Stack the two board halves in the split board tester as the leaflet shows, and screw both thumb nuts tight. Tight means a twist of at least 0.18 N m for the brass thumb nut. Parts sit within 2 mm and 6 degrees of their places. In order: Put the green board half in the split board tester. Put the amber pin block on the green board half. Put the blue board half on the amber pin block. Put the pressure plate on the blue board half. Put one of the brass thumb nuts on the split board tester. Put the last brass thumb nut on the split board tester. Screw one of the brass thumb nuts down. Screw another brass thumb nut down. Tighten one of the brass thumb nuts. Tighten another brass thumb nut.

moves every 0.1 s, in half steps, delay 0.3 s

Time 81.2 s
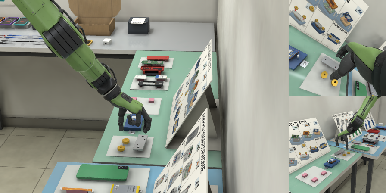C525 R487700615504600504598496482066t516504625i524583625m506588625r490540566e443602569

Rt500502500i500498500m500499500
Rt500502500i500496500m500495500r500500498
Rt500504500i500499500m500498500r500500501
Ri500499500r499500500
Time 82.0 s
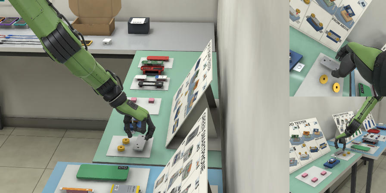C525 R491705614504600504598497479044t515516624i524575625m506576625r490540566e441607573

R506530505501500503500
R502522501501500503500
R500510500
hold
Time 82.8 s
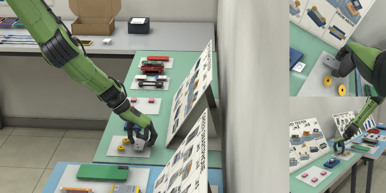C525 R492712615502600505598499479045t515517624i524576625m506576625r490540566e438612578

Rt500505500i500495500m500495500
Rm500495500
Rt500505500i500495500m500495500
Rt500503499i500499500m500499499
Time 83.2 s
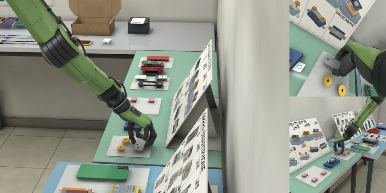C525 R492712615502600504598499479035t515521625i524571625m506571625r490540566e438612578

Rt500508498i500498499m500498498r500500498
Rt501510498i499497499m500497498r500500497
Ri499496499m500495499
Rr500500497
Ri500495499r500500497
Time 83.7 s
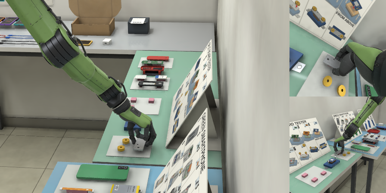C525 R492712615502600504598499479031t515523624i524569625m506569625r490540565e438612578

R500496500
R500490500t500509498r500500497
R498482499499500497500
R497476501499500497500
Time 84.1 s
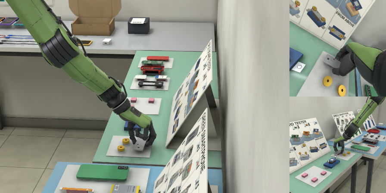C525 R492712615502600504598499479030t515524624i524569625m506569625r490540561e438612578

R498476499499500497500i499496499r500501498
R497476501499500497500
R498482499499500497500
Rr500501499
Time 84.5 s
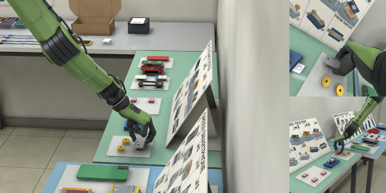C525 R492708615503600504598498479030t515524624i524569625m506569625r490540558e439610576

hold
hold
R498490513
R495480527499500497500
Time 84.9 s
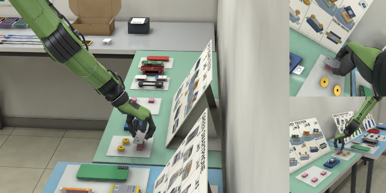C525 R492705614505600504598496479030t515524624i524569625m506569625r490542556e441607574

R493476546499498497500
R488474563498496499500
R486472582498496499500
R486472594497494501500
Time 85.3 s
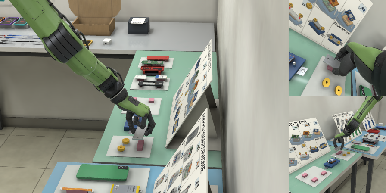C525 R492702618506600503598495479030t515524624i523569625m506569625r490542556e441607574

R486472600496494503500
R485474597498494504500
R486476585498494504500
R489480571498494504500
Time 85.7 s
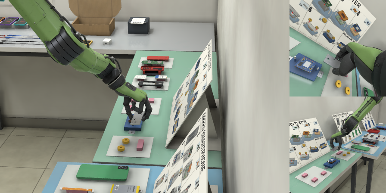C525 R489696636506600502598495483030t515524624i523569625m506569625r490542556e441611581

R492484552500496504500
R495490533
R496494516
hold
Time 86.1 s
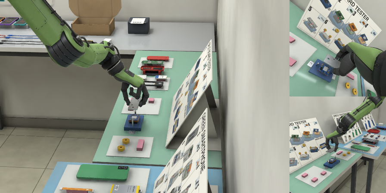C525 R487691653502600501599498487030t515524624i523569625m506569625r490542556e440617593

hold
R500500500
R500502500
R500510500e500512500
R500526500e500528500
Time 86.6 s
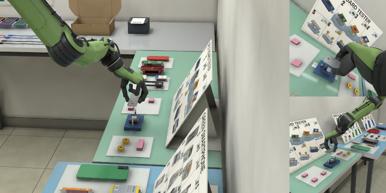C525 R486690657502600501599498488030t515524624i523569625m506569625r490542556e439618596

R500540500e499540502
R499546502e498544504
R497544501e499544502
R498534499e501538498
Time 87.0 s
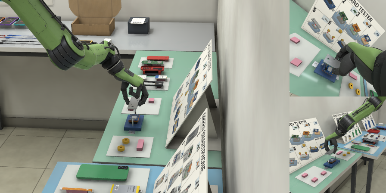C525 R486694656502600501599498488030t515524624i523569625m506569625r490542556e439621596

R498516499e501520498
hold
R500498500
hold
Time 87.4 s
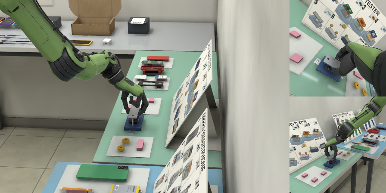C525 R486703657502600501599498487030t515524624i523569625m506569625r490542556e439630596

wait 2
R497500501
R496502500
R497502501499500502500
R500504500
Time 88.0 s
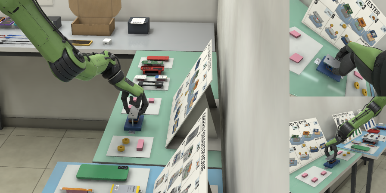C525 R486703657502600501599498488030t515524624i523569625m506569625r490542556e439631596

hold
R498502499
R498502499
R498504499
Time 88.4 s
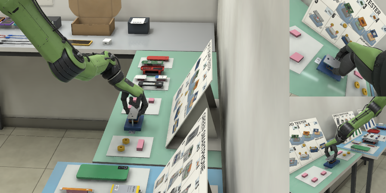C525 R486703657501600500599499488030t515524624i523569625m506569625r490542556e439631597

R500504500
R499504502
R500504500
R500506500500500500500
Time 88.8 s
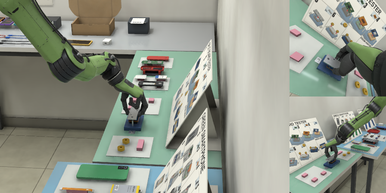C525 R486704656501600501599499488030t515524624i523569625m506569625r490542556e439631597

R500506500
R499506502500500500500t502508498m499495498r499501499
R499504502
R500504500500500500500
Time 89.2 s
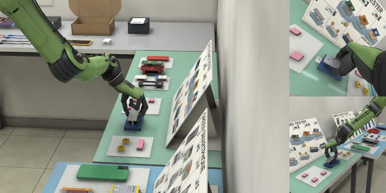C525 R486705656500600501599500488030t515524624i523569625m506569626r490542556e438632597

hold
R498502499
R497504501
hold
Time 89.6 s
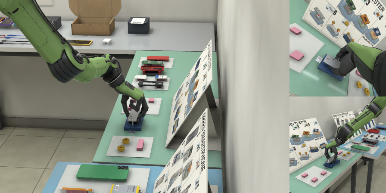C525 R486707657500600501599501488030t516524624i523569625m506569625r489543555e438632598

R500504500500502500500t500509499
R500500500500500500500
hold
hold
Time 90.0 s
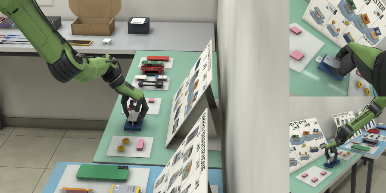C525 R486707657499600501599501488030t516524624i523569625m506569625r489543555e438632598

hold
hold
hold
hold
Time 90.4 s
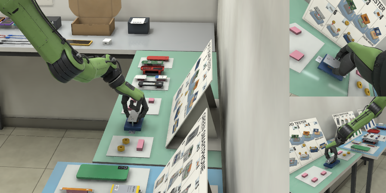C525 R486707657499600501599501488030t515524625i523569625m506569625r489543555e438632598

hold
R498500499500498500500
R498502499
R500504500
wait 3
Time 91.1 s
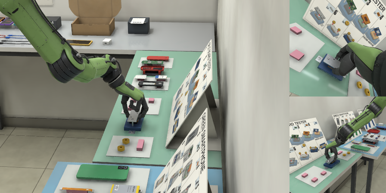C525 R486707656499600501599501489030t515524625i523569625m506569625r489543555e438632598

R500504500t500505499i500498500m500498500
Rt500501500i500499500m500499500
Rt500499500i500501500m500501500
Rt500497500i500503500m500503500
Rt500496500i500504500m500504500
Rt500494500i500506500m500506500r500499502
R497500501t500496500i500504500r501498506
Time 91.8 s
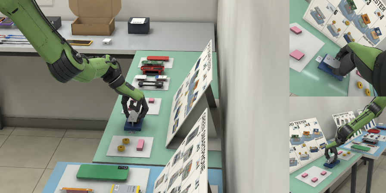C525 R486707657499600501599501489032t515523625i524570625m505569625r489543555e438632598

Rr501498508
Rm501501500r501498506
Rr500499505
hold
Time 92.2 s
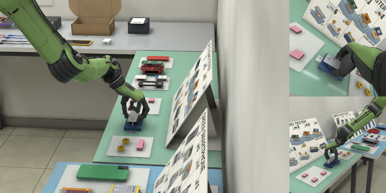C525 R486708656499600501599501489043t515517625i524575625m506575625r490542558e438632598

R500498500t500501500
R500490500501500498500
R499478497500500496500
R498472490503500495500
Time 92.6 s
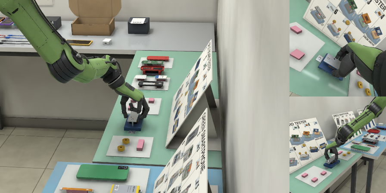C525 R486708657499600501599501489044t515517625i524576625m506576625r490540565e438632598

R495474479505500494500
R495482479504500496500
R496492489504500497500
hold
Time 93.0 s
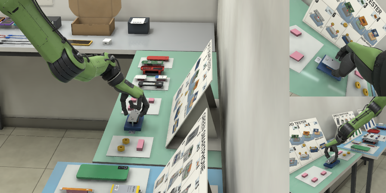C525 R486704656502600502599499489044t515517625i524576625m506576625r490540566e439631595

hold
hold
R511500492498502499500
R521502486499502497500
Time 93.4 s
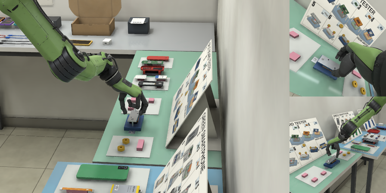C525 R485701653504600505599497489044t515517625i524576625m506576625r490540566e440628590

R526504484500502496500
R523504485
R515506492
R506508496
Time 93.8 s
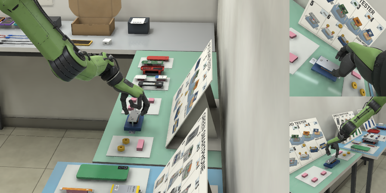C525 R487702652505600504599495488043t515517625i524576625m506576625r490540566e441628590

R501506498
R500504500
R500504500500502500500
R502502501
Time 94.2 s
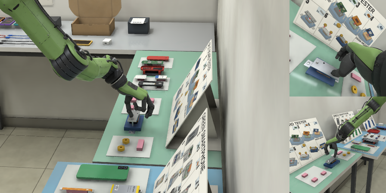C525 R491703650506600504599494487044t515517625i524576625m506576625r490540566e442627590

R503502499500500500500
R503502499
R503504499
R504504497
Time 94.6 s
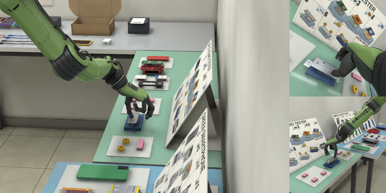C525 R491704650506600504599495486044t515517625i524576625m506576625r490540566e441627591

hold
Rt501499500
Rt502498500
R507504495
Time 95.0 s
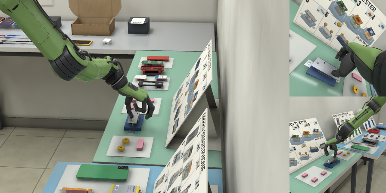C525 R491704650506600505599495487043t514518624i524576625m506576625r490540566e441628591

R508500493
R505488489499500497500
R502476479498500495500t502498501
R488478458t500504500i500498500m500498500
R471490434t500507500i500497500m500497500r500500497
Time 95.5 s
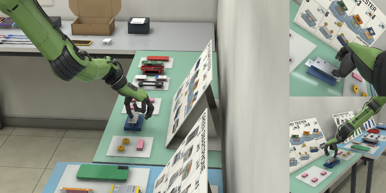C525 R490704650506600504599495487042t515519624i524576625m506576625r490540566e441628591

R460502415t499502500i500499500m500499500r500500501
R456508409501500503500t500505500i500497500m500497500r500500499
R459516417501500507500t499498500i500499500m500499500r500500502
R465520431501500507500
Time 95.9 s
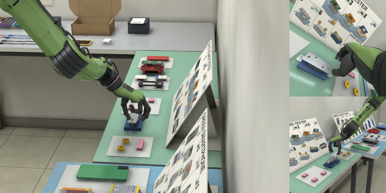C525 R487701639508600504599492487037t516522624i524574625m506574625r490540564e443622582

R474518449501502507500i500501500m500501500
R481514466500500504500t500499500
R489508481
R495504493499500502500
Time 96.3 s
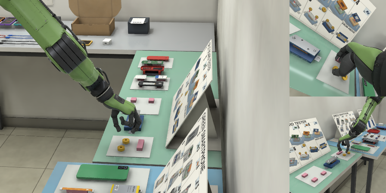C525 R479704622504600505599497487037t515521624i524572625m506573625r490540566e444613569

hold
hold
R507506504
R513514504
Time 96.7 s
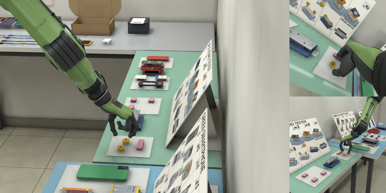C525 R477706619502600505599499487038t515520624i524573625m506573625r490540566e443611567

R513522504
R510528503501500503500
R505524503501500503500
R502518501
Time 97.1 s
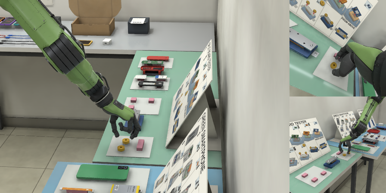C525 R478708619502600504599499487038t515520624i524573625m506573625r490540566e443613568

R500508500
R500502500500500500500
hold
Rt500505500i500495500m500496500
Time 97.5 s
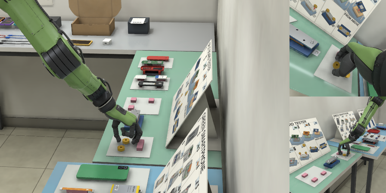C525 R479713620500600505599501487038t515520624i524573625m506573625r490540566e440617569

hold
Rt500505500i500495500m500496500
Rt500504500i500495500m500496500
Rt500504500i500495500m500496500
Rt500504500i500495500m500496500
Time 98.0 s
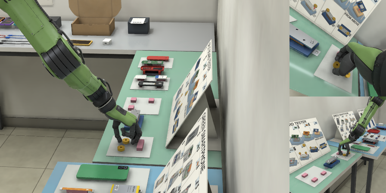C525 R479713620500600505599501487030t515524624i524569625m506570625r490540566e440617570

Rt500504500i500495500m500496500
Rt500499500i500499500m500496500
Rt500499500m500495501
Rt500504499i500497499m500500499
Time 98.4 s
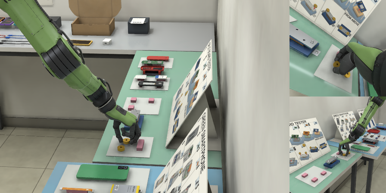C525 R479713620500600505599501487022t515528624i524564625m506566625r490540566e440617570

R498496499t501510498i499495499m500499499r500500498
R497486501t501509498i500496499m500500499r500500497
R497478501499500497500i499496499m500498499
R500470500500500496500i499495499m500497499r500500497
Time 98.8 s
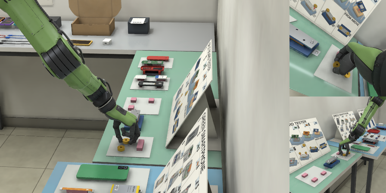C525 R479713620500600505599501487020t515527625i524563625m506563625r490540566e440617570

R500468500500500496500r500500497
R498468499498500495500t501507498i499494498
R497478501t501508498r500500497
R498490499
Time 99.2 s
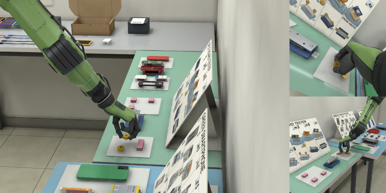C525 R479707620503600505599498487019t515529624i524563626m507564625r490540562e442614568

Rr500501498
R500500500t501509498r500501498
hold
R500494504r500501498
